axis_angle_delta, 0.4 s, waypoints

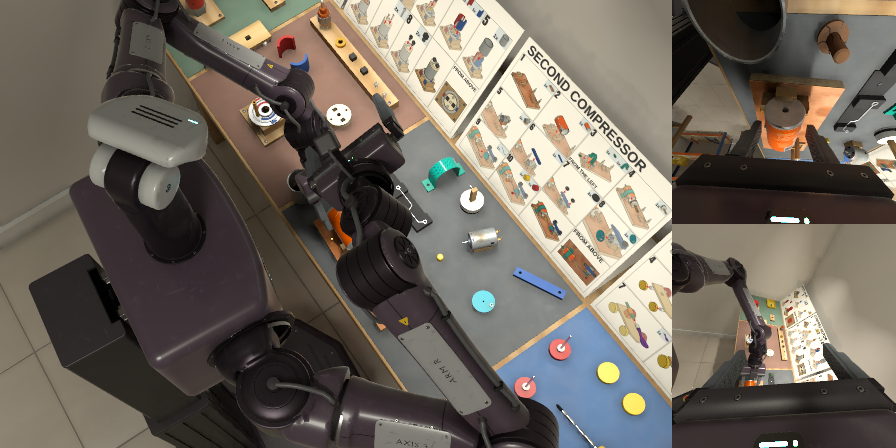R 324 36 564, 26 84 -48, 90 -3 43, 110. L 340 129 69, 1 -56 -83, 100 1 0, 63. Base. Camera 99 -461 1516, 14 37 -92, 87 -49 -7

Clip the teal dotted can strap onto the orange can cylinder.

right position: 0.0 0.0 0.0; rotation: 0.22 -0.95 -0.21 0.1
left position: 4.3 1.3 4.3; rotation: 1.00 0.00 -0.10 4.7; gripper: 8.0
base: 0.0 0.0 0.0
